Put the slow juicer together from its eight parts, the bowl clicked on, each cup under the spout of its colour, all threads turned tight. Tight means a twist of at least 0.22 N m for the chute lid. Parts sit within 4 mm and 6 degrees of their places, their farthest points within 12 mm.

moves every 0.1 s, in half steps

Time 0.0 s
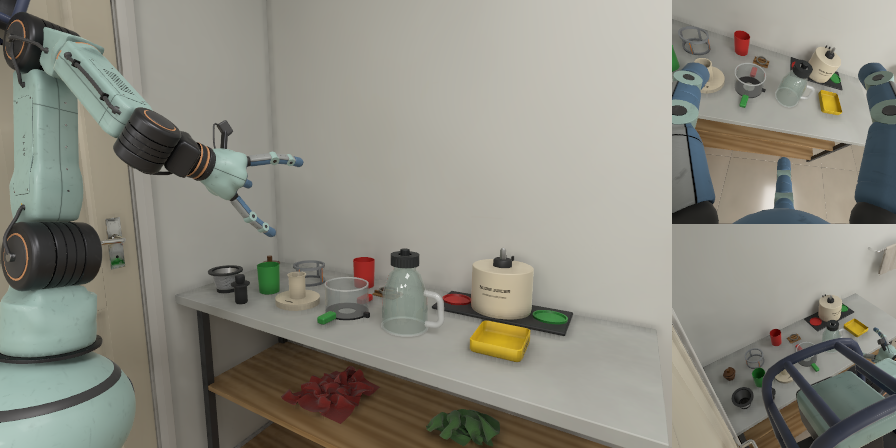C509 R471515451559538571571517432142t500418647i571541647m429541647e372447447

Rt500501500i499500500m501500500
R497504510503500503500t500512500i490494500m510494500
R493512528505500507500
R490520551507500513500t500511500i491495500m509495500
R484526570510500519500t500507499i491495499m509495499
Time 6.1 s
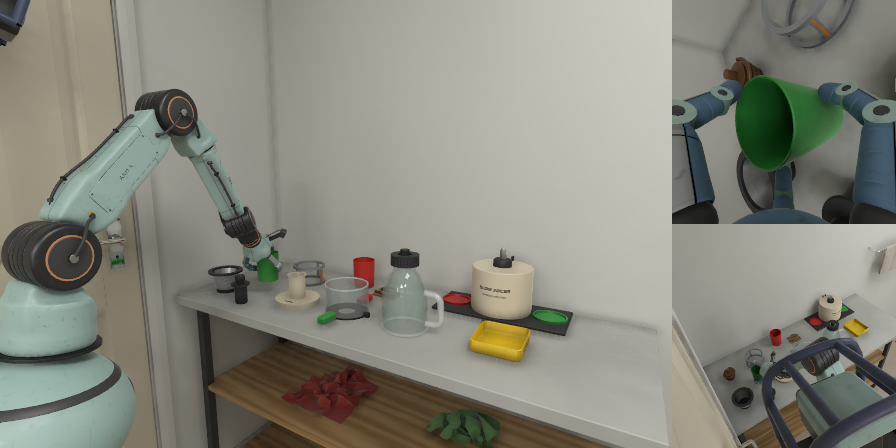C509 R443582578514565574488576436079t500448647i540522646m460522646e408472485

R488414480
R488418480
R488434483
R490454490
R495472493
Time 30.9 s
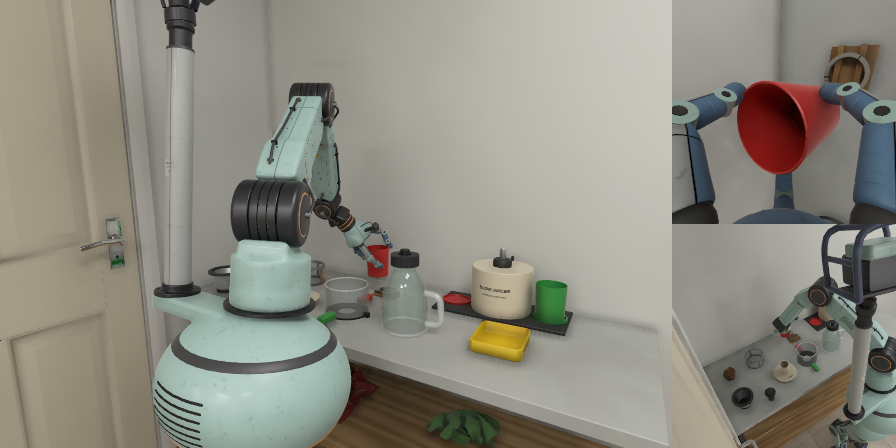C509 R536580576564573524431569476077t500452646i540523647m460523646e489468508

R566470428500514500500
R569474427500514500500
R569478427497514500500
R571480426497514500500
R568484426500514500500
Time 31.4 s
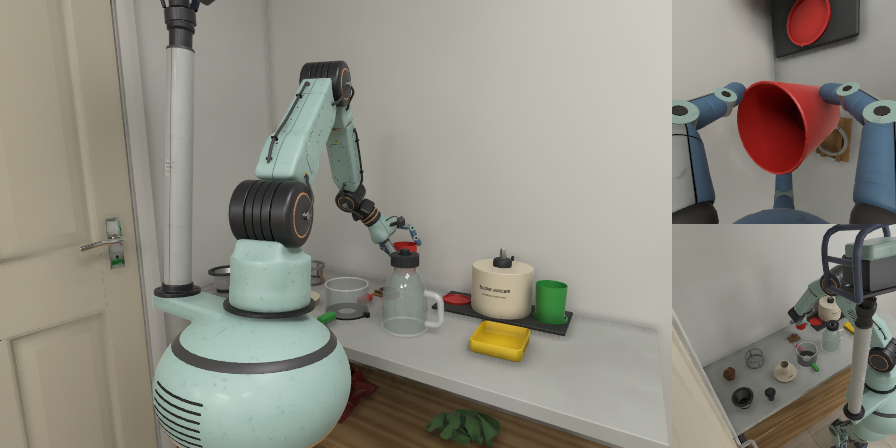C509 R555574555566573515428568485077t500452646i540523647m460523646e498458497

R565490429500514500500
R562492437498512499500
R546496453498510499500
R532500467
R517500483500504500500
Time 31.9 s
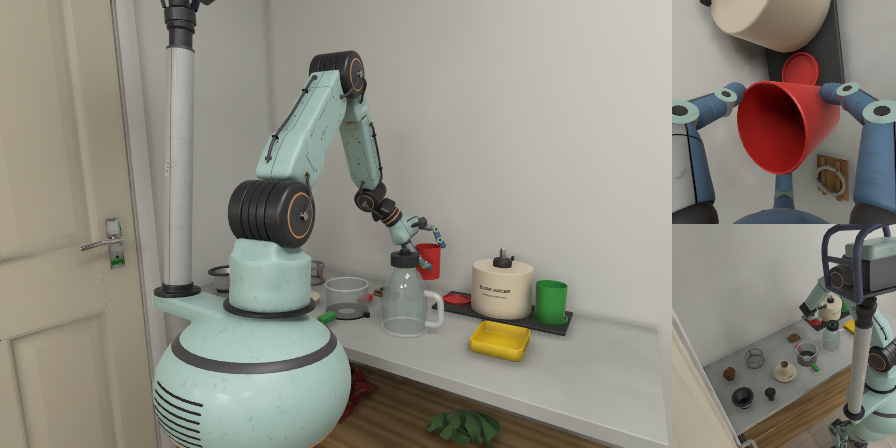C509 R568572542568573509427568491077t500452646i540523647m460523646e505455491

hold
Rm512494498
hold
R503502500
R520502501
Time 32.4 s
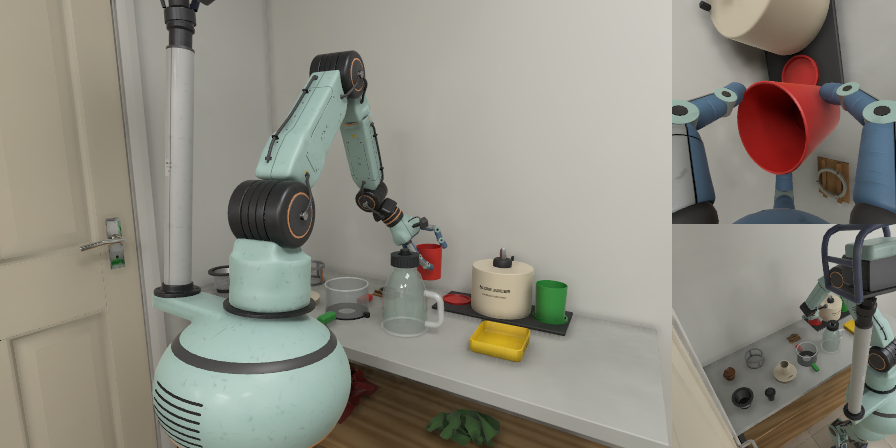C509 R569573541568573509427568491077t500452646i540523647m460523646e505455491

R540502504
R563506508
R575512509
R566528507
R552542506
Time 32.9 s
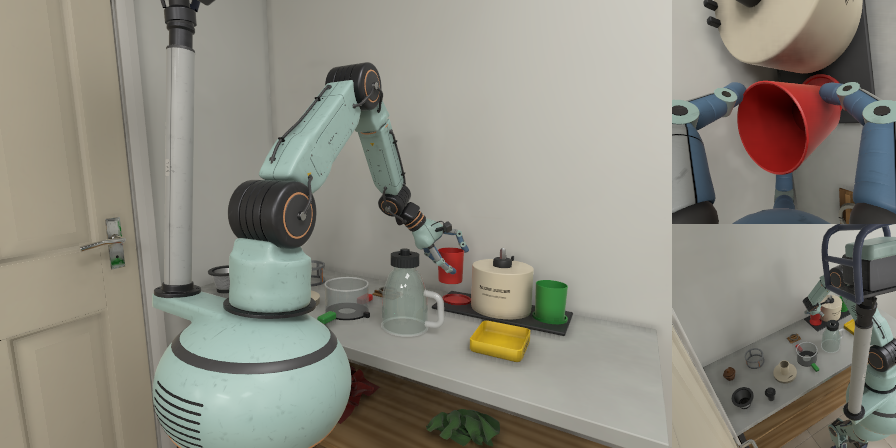C509 R586577543567573508427568491077t500452646i540523647m460523646e514461493

R533552504
R517554504
R506546502
R502536501
R500528500
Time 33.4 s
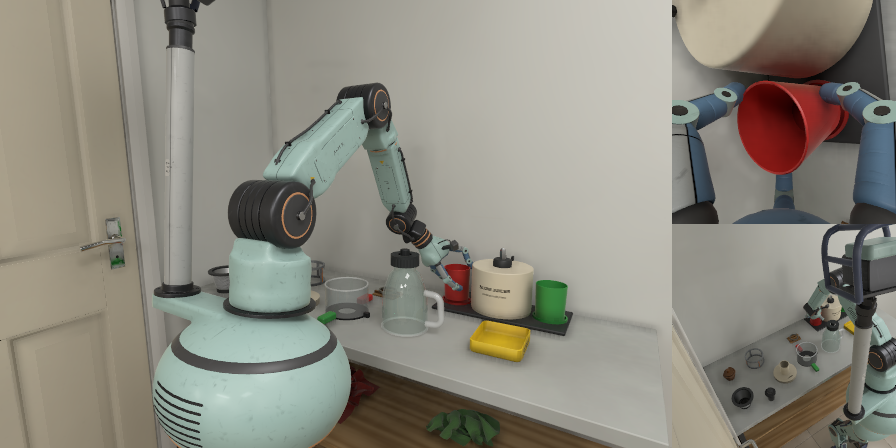C509 R590590544568573508427568491077t500452646i540523647m460523646e520471498

R500522500i488494498
R500512500
Rt500506500i491496499m509496499
Rt500503500i497499500m503499500
R500502500t500499500i501501500m499501500
Rt500498500i503502500m497503500
Rt500496500i504503500m496503500
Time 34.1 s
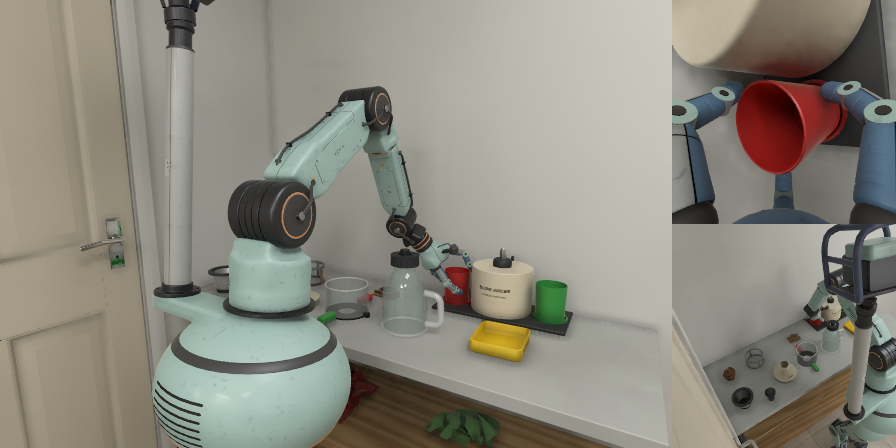C509 R590592544568573509427568491081t500449647i541523646m459523646e520473499

Rt500491500i510507500m490507500
Rt500491500i508505500m492505500
Rt500496500
Ri501501500m498501500
hold
Rt500501500
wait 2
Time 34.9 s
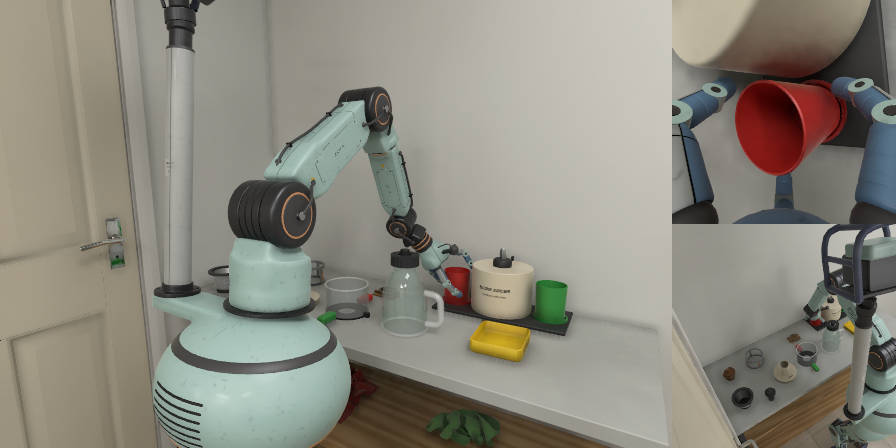C509 R590592544568573509427568491099t500442647i550529647m450529646e520473499

R491484498
R480466496502500501500
R471454494
R467446496
R460436496
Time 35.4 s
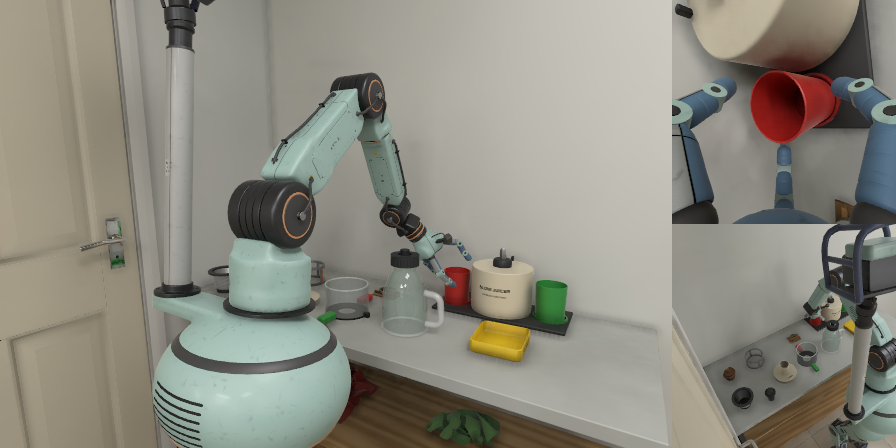C509 R584582543567573509427568492099t500442647i550529647m450529646e515465495

R453430495499496502500
R446450500496480505500
R441476509495462506500
R433492515494448508500
R426500518491440511500
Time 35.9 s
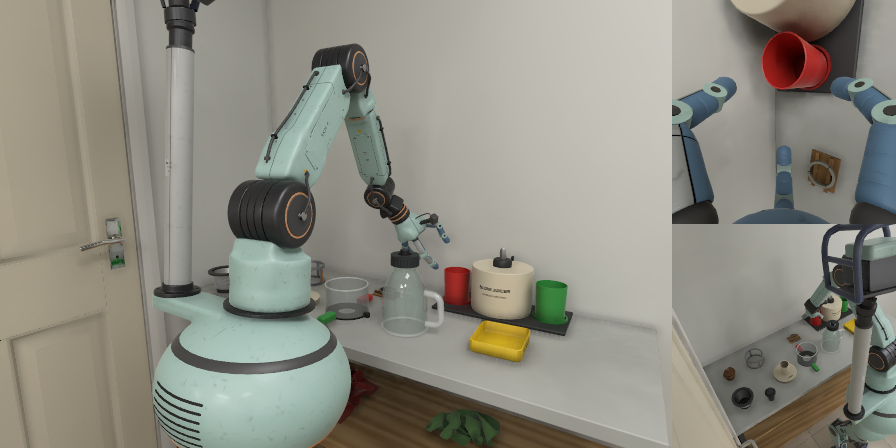C509 R568571545560576524429564471099t500442647i550529647m450529646e506452486

R421504515488436511500
R417506513487434513500
R413508509486432514500
R416508502483434515500t500494500i506503500m495503500
R419510488479436514500t500482500i516509500m485509500
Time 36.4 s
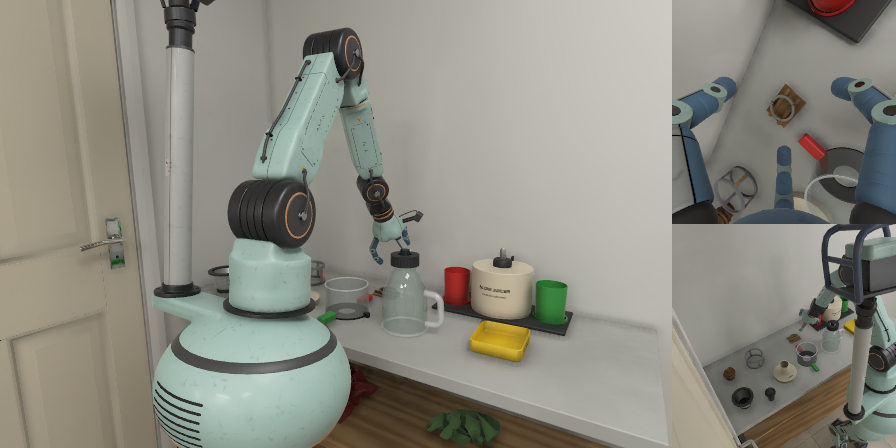C509 R545573548530586541456550426101t500441647i550529647m449529647e503446480

R420510478476434511500i519511500m482510500
R422506473472434509500t500487500
R426506468472438506500t500492499
R431506467469438503500m498501500
R434504467469440500500t500498500
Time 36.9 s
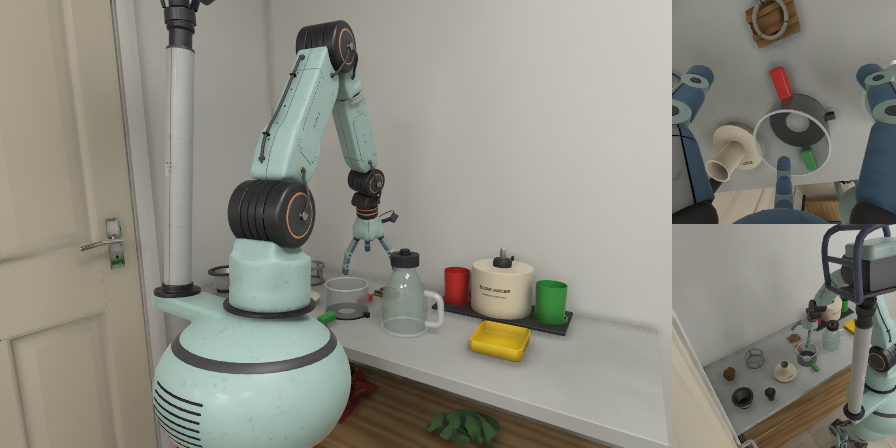C509 R522575539502597526507526404142t500421646i569540647m431540646e499444478

R444504470471446497500
R452504474474452497500
R462502480478460498500
R470502483483468496500
R477502487487476497500
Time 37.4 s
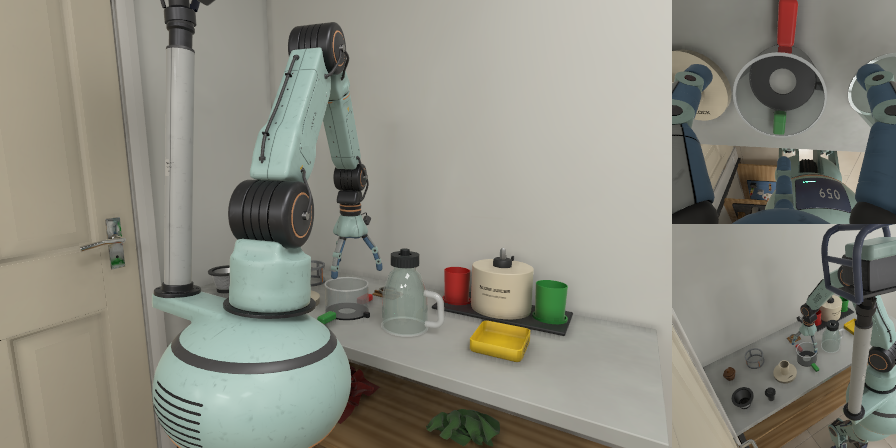C509 R510576532499600504548504412142t500421647i569540647m431540647e495444480

R484502492491484498500
hold
hold
R500500500
hold
R500502500
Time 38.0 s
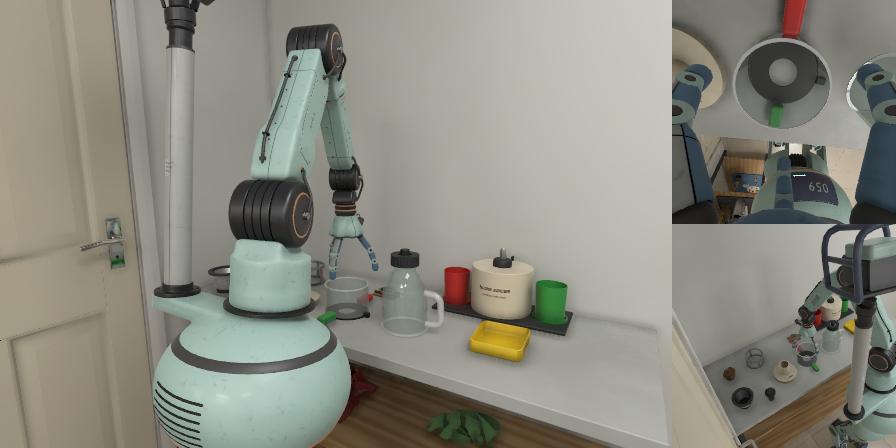C509 R508576531500600500554500416142t500421647i569540647m431540647e494444480

R500514500
R500530500
R499544502
R499550502t500505500i496498500m504498500
R500548500
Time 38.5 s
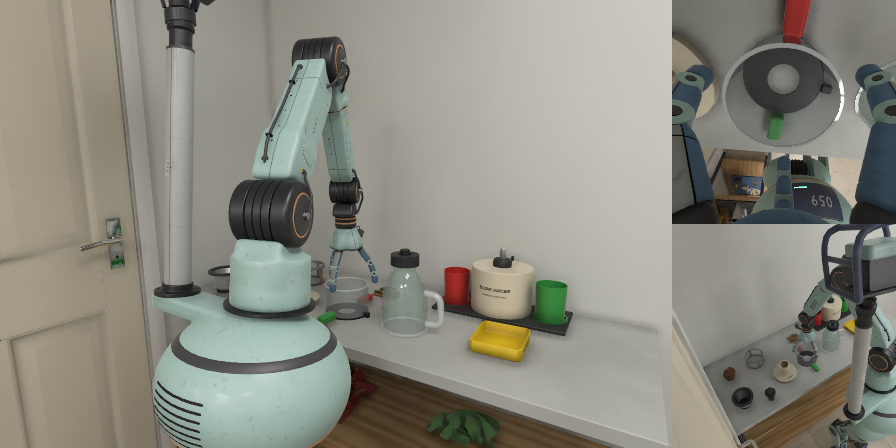C509 R508587531500600500554500416138t500423647i567539647m433539647e496448487

R500544500t500505500i496498500m504498500
R500534500t500503500i496498500m504498500
R500526500i496498500m504498500
R500516500t500502500i496498500m504498500
Rt500502500i497498500m504498500
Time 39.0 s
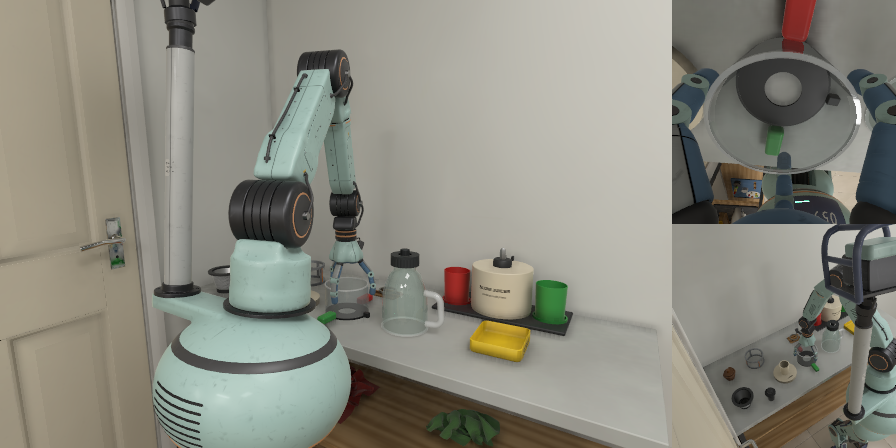C509 R508594531500600500554500416126t500428647i561536647m439535647e498453493

Rt500503500i497498500m503498500
Rt500503500i497498500m503498500
Rt500498500i497498500m504498500
Ri501500500m504498500
Rt500509501i489493501m511493501
Rt500531500i464480498m534480498
Rt500549495i443468486m554468486
Rt500551492i438464480m560465480
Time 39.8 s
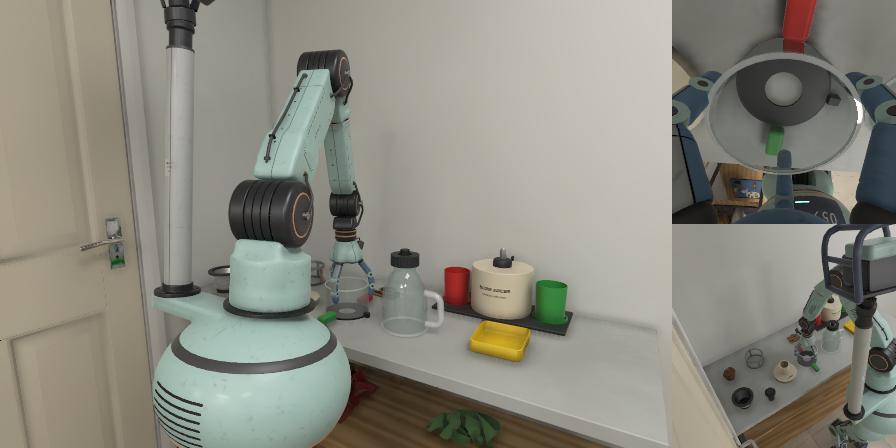C509 R508594531500600500554500416116t500433647i557534647m444533647e497453493

Rt500549493m560464480
hold
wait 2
R500482500500498500500
R500462500500496500500
R501442498500488500500
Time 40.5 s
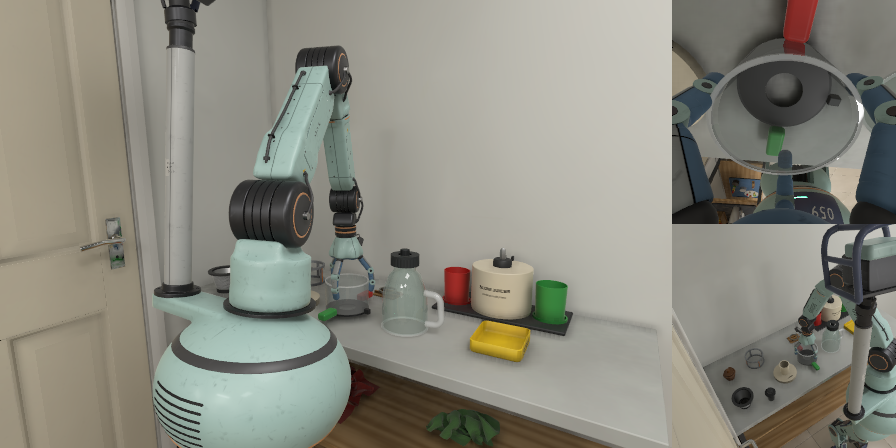C509 R508590531500600500555500417116t500434647i557534647m444534647e497451490

R504424498500480500500
R507410498500474500500
R510400500500470500500
R517398501500468500500
R526398500500468500500
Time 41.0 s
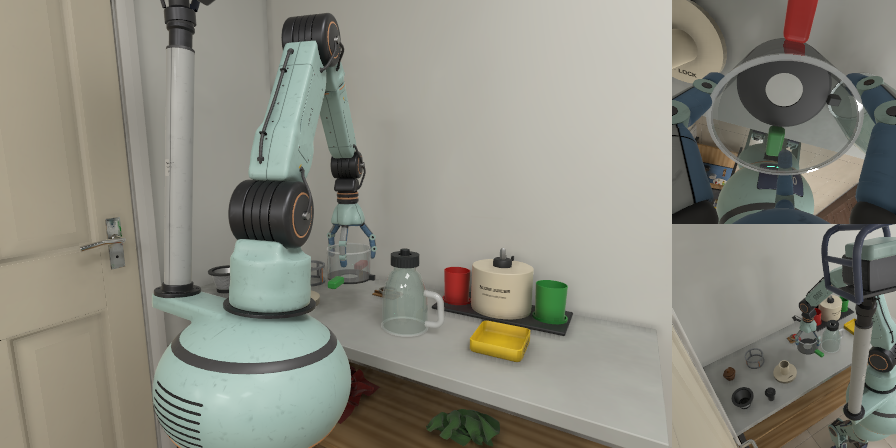C509 R510565531500600500575500433116t500434647i557534647m444534647e492439473

R534402499500468500500
R543406501500468500500
R554412500498470499500
R564420500498470499500
R574432501500468500500
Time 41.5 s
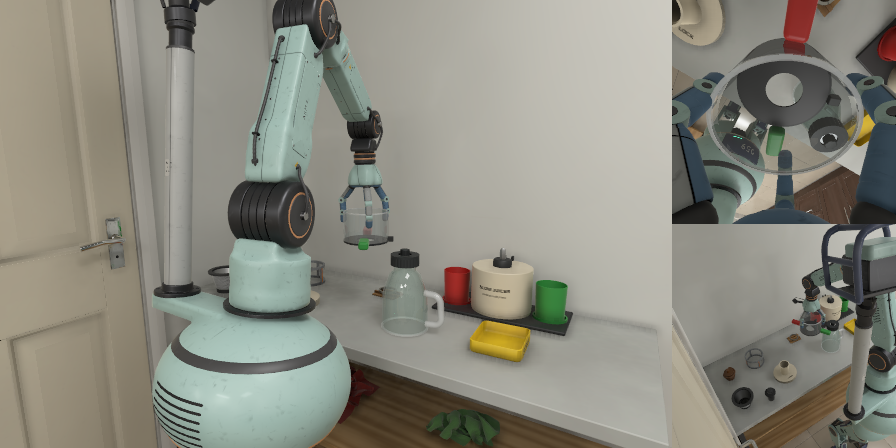C509 R523540530500600500591500459116t500434647i557534647m444534647e491435462

R584442501500468500500
R594456499498468499500
R599470498498468499500
R599484498500470497500
R601492500500468497500
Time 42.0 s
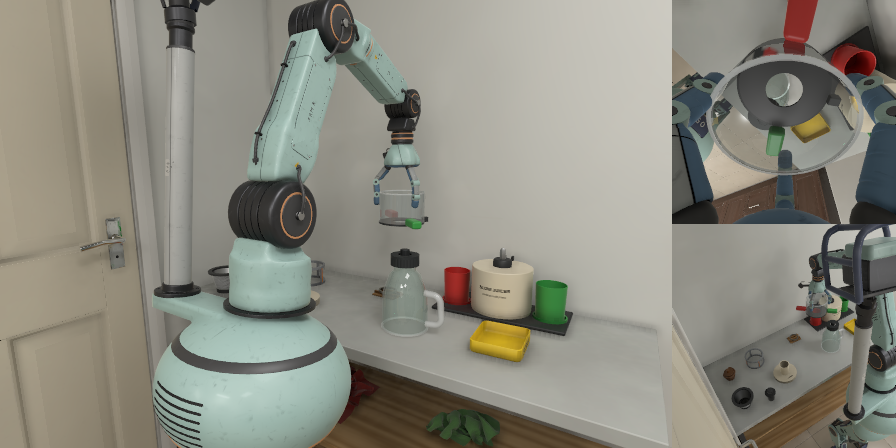C509 R549530530499600500599501488116t500434647i557534647m444534647e499438465

R604500499500468497500
R604510499501468498500
R601516497500468500500
R601520497498468499500
R598524497500470497500
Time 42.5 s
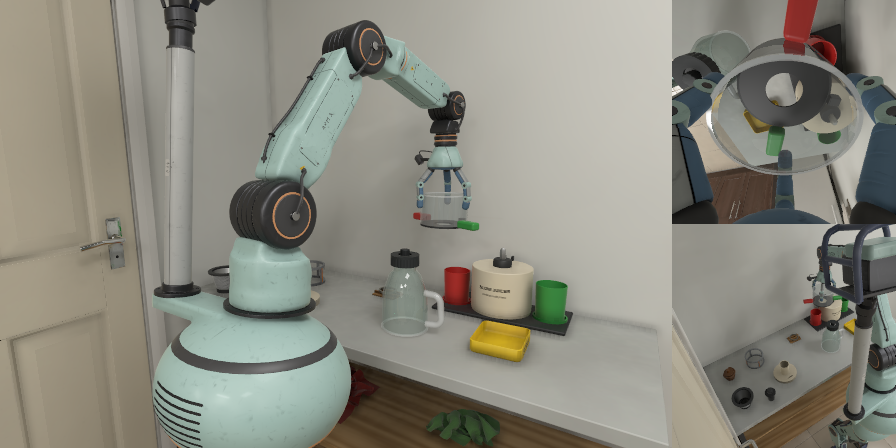C509 R577533530499600499598501519116t500434647i557534647m444534647e516448473

R598530497501470498500
R597532494501468498500
R596534493500468497500
R590532491500470497500
R580526487501474498500
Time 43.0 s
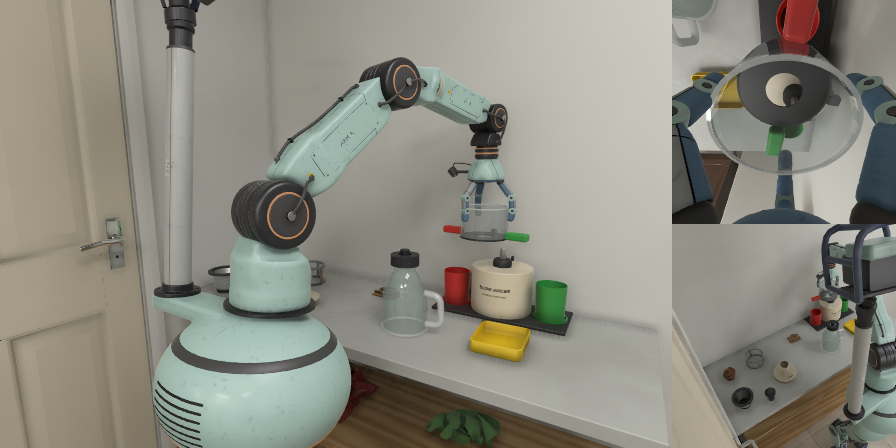C509 R604542528499600499588501547116t500434647i557534647m444534647e534465478

R563516486501480498500
R544510487500484497500
R522504492
hold
hold
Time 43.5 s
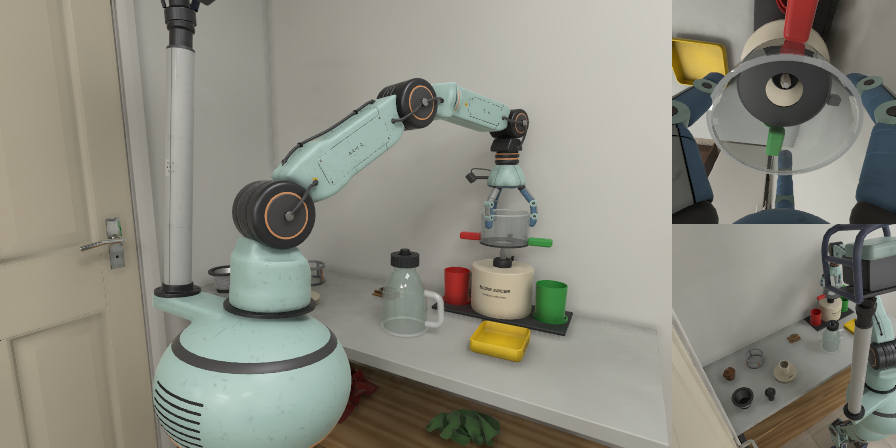C509 R614545525500600500582500557116t500434647i557534647m444534647e541473479

R497498500500500500500
R500502500
R500518500
R500534503502502501500
R500540503
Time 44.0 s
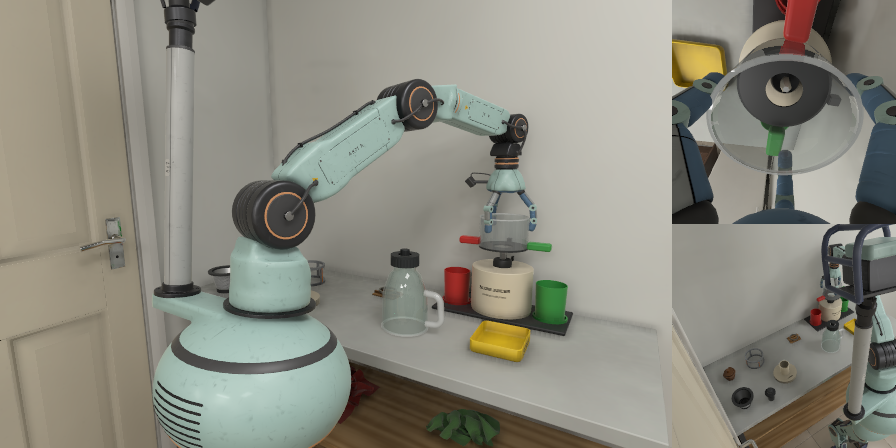C509 R614549526500600500582500557116t500434647i557534647m444534647e542474479

R502540501
R500534500
R500526500
R498520499
R500518500
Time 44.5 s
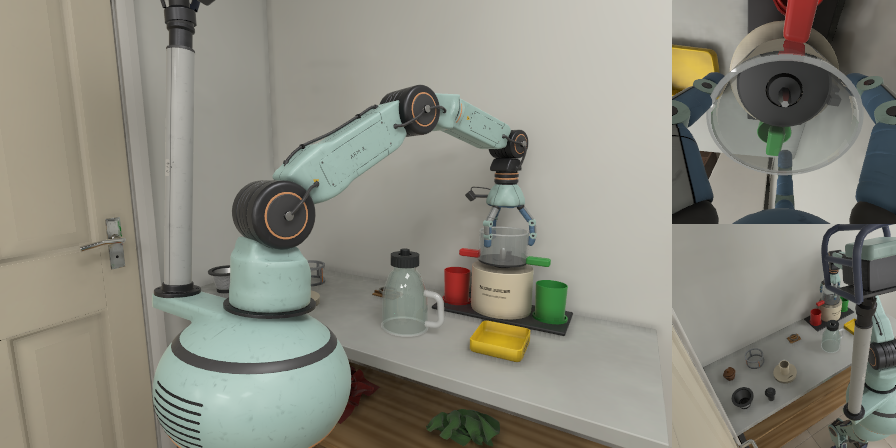C509 R614558526500600500582500557116t500434647i557534647m444534647e543476480

R500516500
R500516500
hold
hold
R500512500
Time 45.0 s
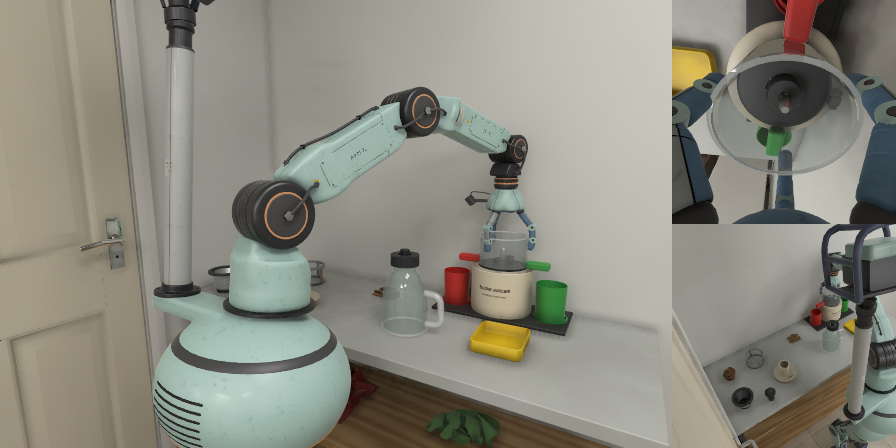C509 R614560526500600500582500557116t500434647i557534647m444534647e543477480

R500518500
R500524500
R500532500
R500538500
R500542500
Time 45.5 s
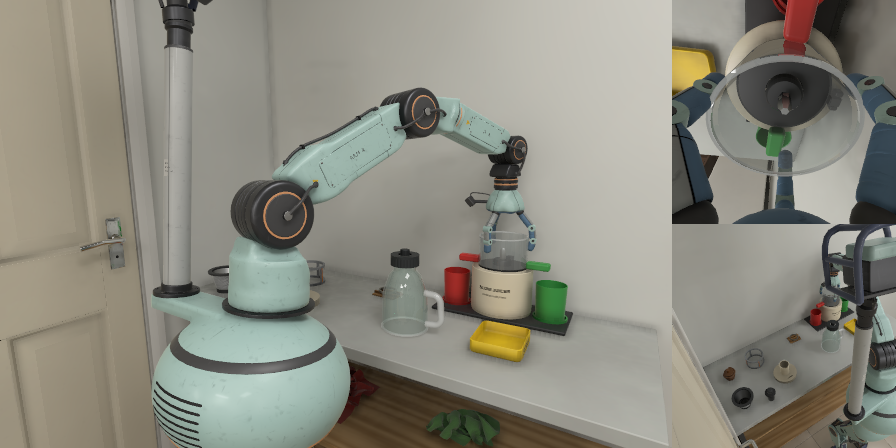C509 R614561526500600500582500557116t500435647i557535647m444534646e544478480

hold
hold
R500530500
R500518500
R500506500
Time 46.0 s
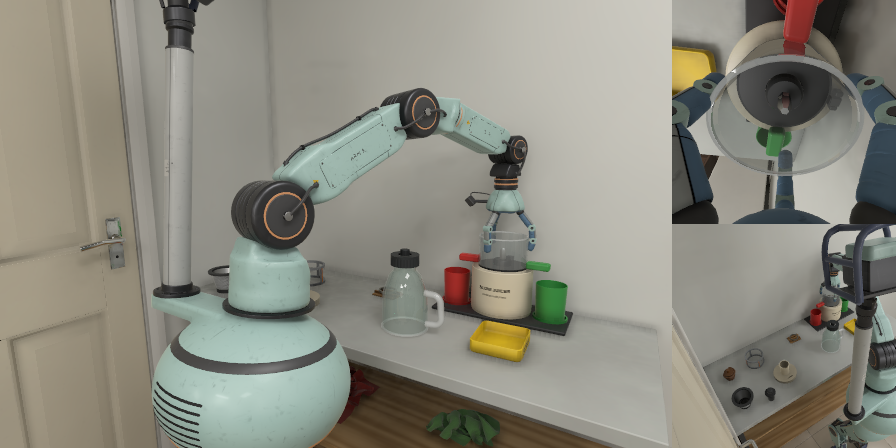C509 R614561526500600500582500557116t500435647i557534647m444534646e543478480

R498496499
R498494499
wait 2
R498498499t500525500i467480498m533480498
R498500499t500499500i500500501m500500501
Rt500498500i502501500m498501500
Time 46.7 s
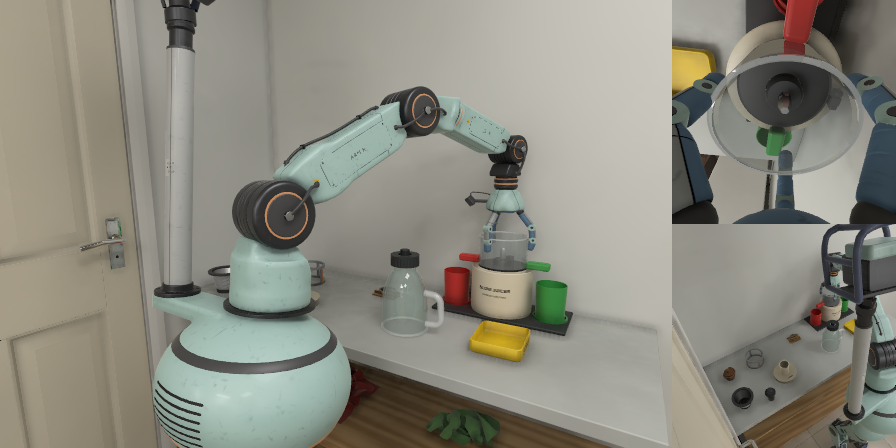C509 R614561526500600500582500557117t500434647i558535647m443535647e543477480

Rt500496500i503502500m497502500
Rt500489500i509504500m492504500
Rt500487499i512505499m488505499
Rt500492500i508503500m492502500
Rt500498500i501500500m497500500
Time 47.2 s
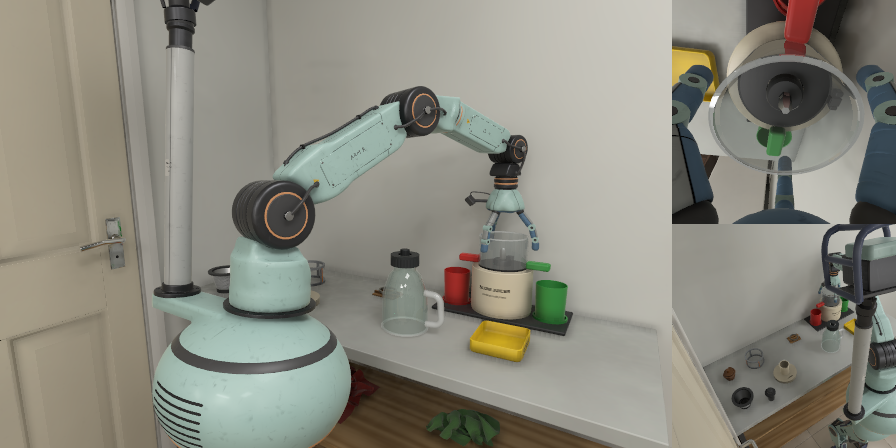C509 R614560526500600500582500557142t500421646i570541646m431541646e543477480

Ri498498500
R500490500t500501500m501499500
R500470500
R493452505
R481444510
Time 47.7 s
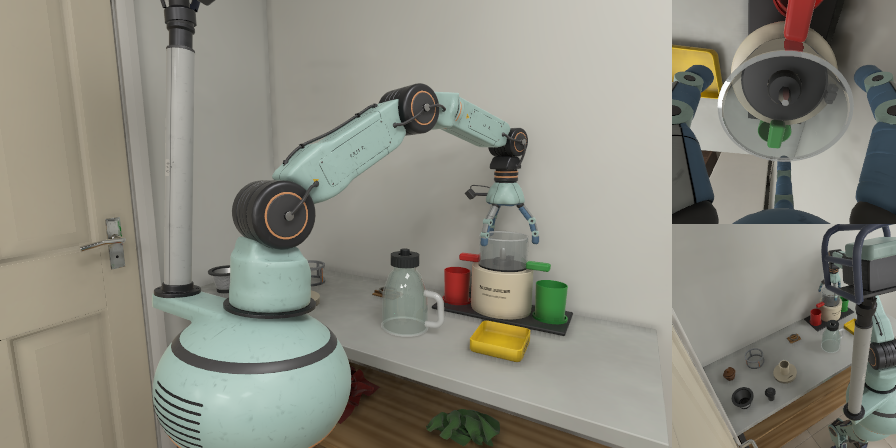C509 R614554526500600500582500557140t500422646i568539646m432539647e542475479

R458450523
R430466539500498500500
R412484547
R406494552
R403500553
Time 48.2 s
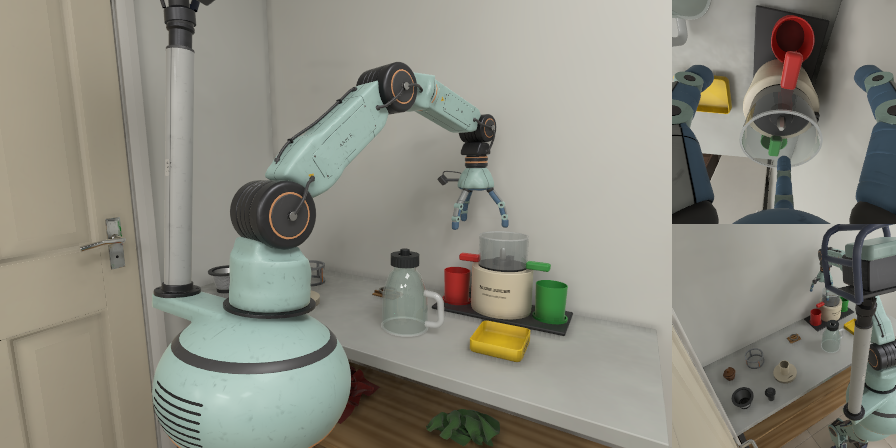C509 R595546537500600500582500558140t500422646i568539646m432539646e530463482

R403506553502498501500
R406512552
R403516553
R404520551499498502500
R407524551
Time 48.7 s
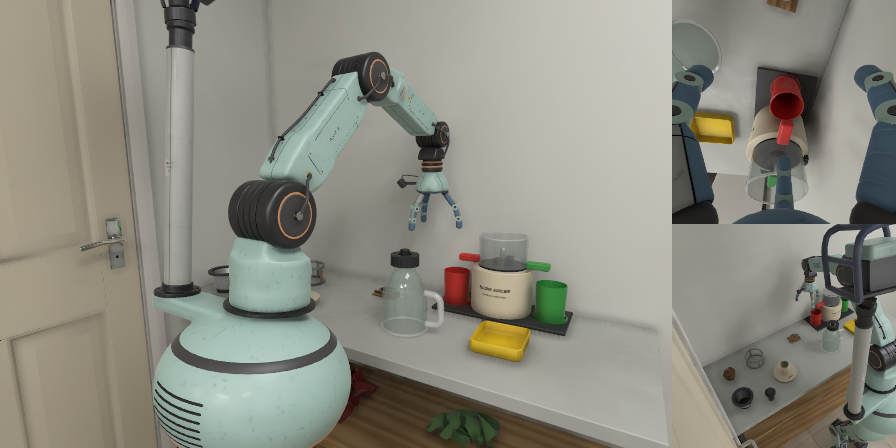C509 R568550551500600500581500559140t500422646i568539646m432539646e517458487

R409526552502498501500
R407528551
R406530550
R408530549500498500500
R407532551t500505500i495497500m505497500
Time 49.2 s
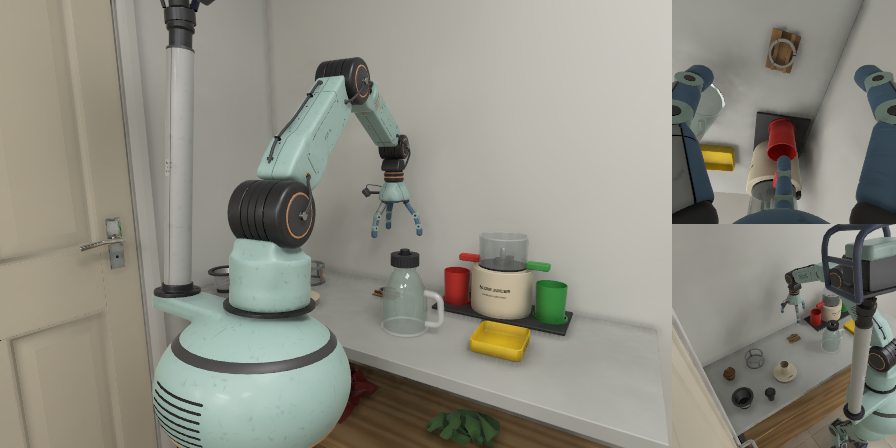C509 R543558565500600500580499560140t500422646i568539646m432539646e507458494

R407534551
R408534549500498503500
R410534548t500503500i496498500m504498500
R408536549m503498500
R407536551t500502500
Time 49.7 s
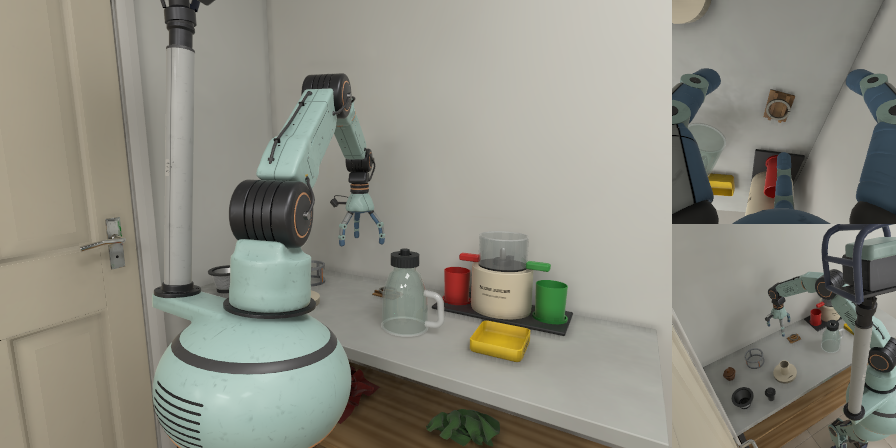C509 R517567579500600500580500561126t500428647i561535647m439535647e497465504

R410534551502498501500t500502500
R411534549t500506502i489494502m510494502
R410534551500498500500t500502500i499500500m501500500
R410534551t500507501i490494501m510494501
R410532551502498501500t500498499i505503499m495503499
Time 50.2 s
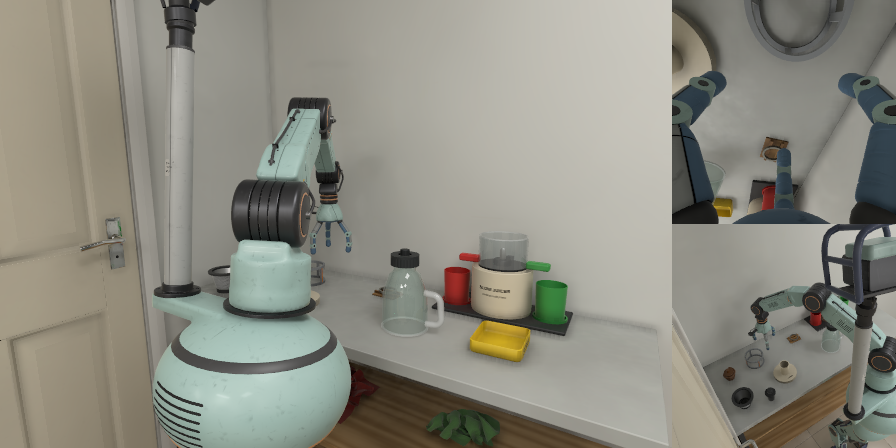C509 R492577593500600499579500562114t500433647i555532647m444532647e486477514

R415528547t500498499i504502499
R429522540
R445516530
R468510518
R488504506
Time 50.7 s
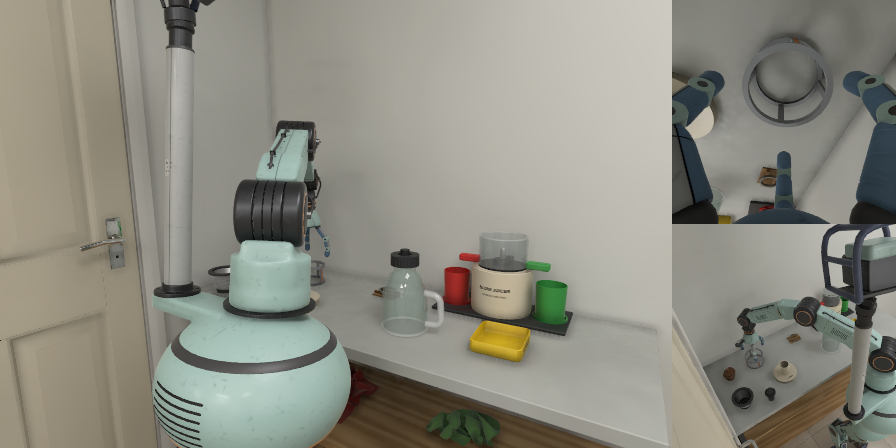C509 R475582602500600500578500562121t500431646i559534647m440535647e477489521

hold
hold
R502500501
hold
R500500500
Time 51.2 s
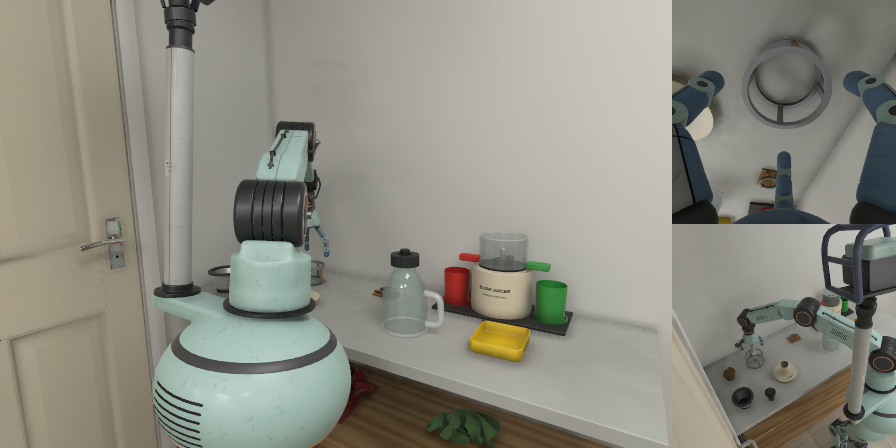C509 R475582602500600500578500562121t500431646i559534647m440535647e477489521

R502506501
R502518504
R503530505498498499500
R502534504
R502532504t500508500i496497500m504498500
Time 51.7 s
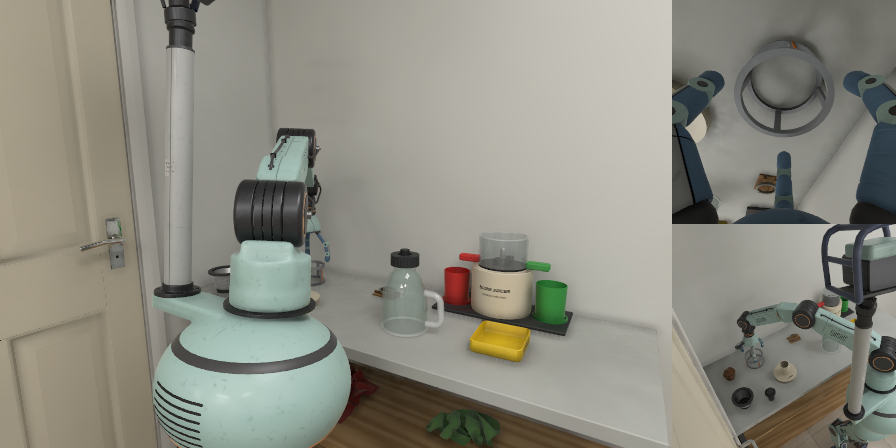C509 R475588603500600500578500563121t500431646i559534647m440535647e477494522

R502528501
R501518498i495497500m504498500
R500508500t500501500i495497500m504497500
R500502500t500495500i495498500m504497500
Ri500500501m504497500
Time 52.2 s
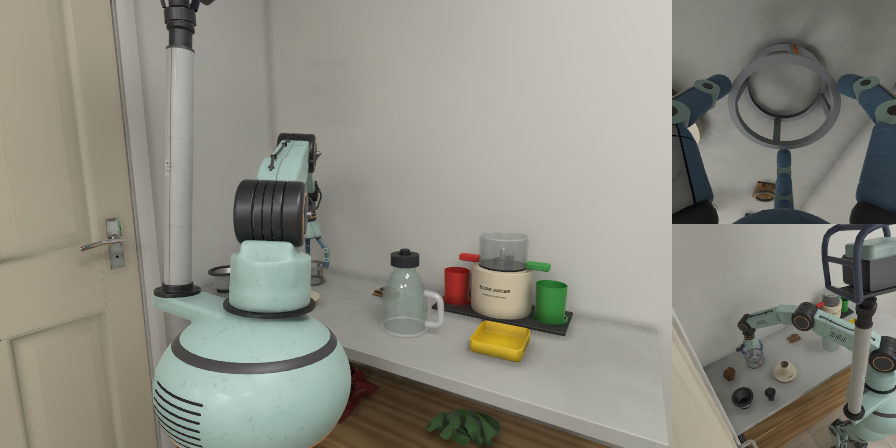C509 R475592603500600500578500563109t500437646i554531646m445531647e477496523

Ri501501500m504498500
Rt500509501i488493501m511494501
Rt500520500i475486498m522488499
Rt500527499i466481495m530483496
Rt500524499i469482496
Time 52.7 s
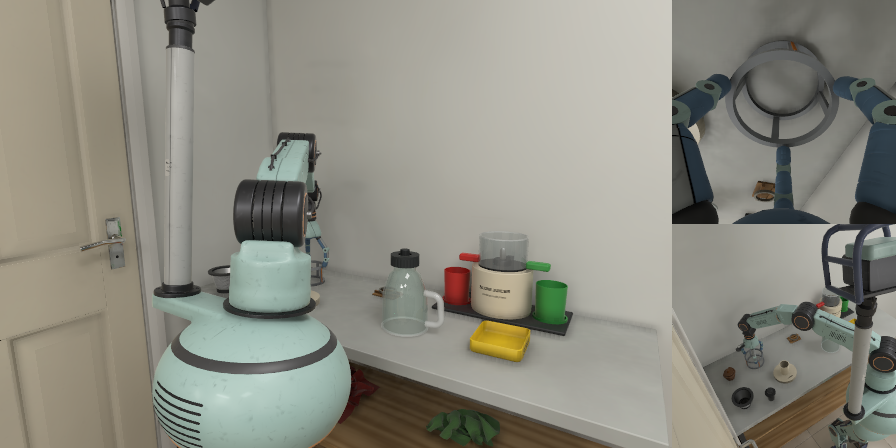C509 R475591604500600500578500563097t500440647i547528647m452527647e477496523

Ri477486497m523487497
Rt500518498i478487496m521489496
Rt500520498i477486495m522488496
Rt500520498i476486495m524488496
Rt500521498i474485494m525487495
Rt500522498i473484494m526486495
R504500498
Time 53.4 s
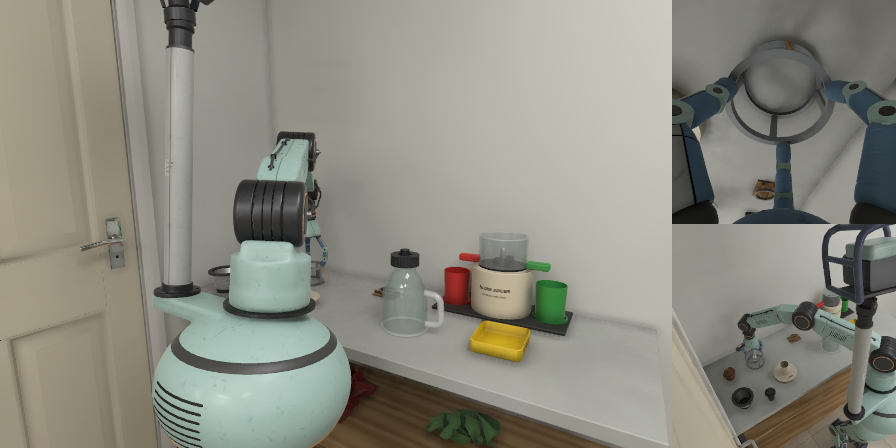C509 R475591603500600500578500563091t500443647i545526647m455525647e477495523

R508482496
R522462489500496500500
R540446479500492500500
R561442467500490500500
R576440461500488500500
